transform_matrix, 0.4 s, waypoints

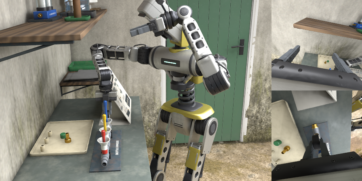R 326 -261 919, 0 0 -100, -71 70 0, 21. L 431 59 1380, 68 -68 -28, -71 -70 -5, 110. Base. Camera 1276 879 1529, -68 -66 -32, -69 73 -3
right matrix: -0.700 -0.714 -0.001 0.326 -0.714 0.700 0.002 -0.261 -0.001 0.002 -1.000 0.919; gripper: 0.021
left matrix: 0.161 -0.713 0.682 0.431 -0.232 -0.699 -0.676 0.059 0.959 -0.049 -0.278 1.380; gripper: 0.110
base: 0.000 0.000 0.000

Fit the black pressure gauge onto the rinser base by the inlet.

right matrix: -0.768 -0.641 0.001 0.327 -0.641 0.768 0.002 -0.261 -0.002 0.001 -1.000 0.914; gripper: 0.000
